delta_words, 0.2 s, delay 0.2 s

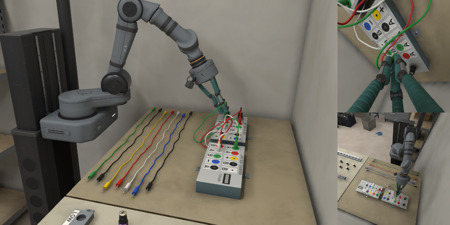R 217 411 1099, 49 86 -13, -85 51 12, 8. Base. Camera 1340, 0 36 93, 100 -1 0

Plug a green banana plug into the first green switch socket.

R down 18 tipaway 0 close 8
